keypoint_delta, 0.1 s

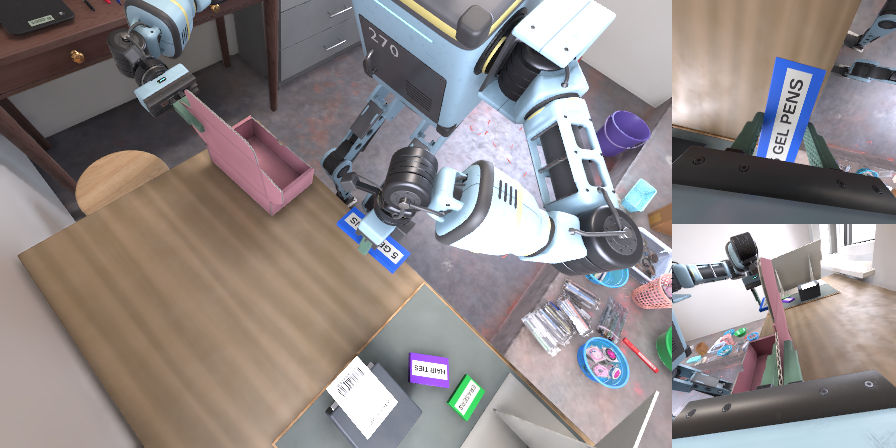R -202 537 479, 74 18 -64, -66 9 -74, 3. L 161 571 259, 0 100 0, 68 0 74, 54. Base. Camera 1448, 13 89 44, 99 -15 0

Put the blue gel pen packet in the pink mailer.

R500500500497500497503499504 L454499545497500497504500504 B500500500
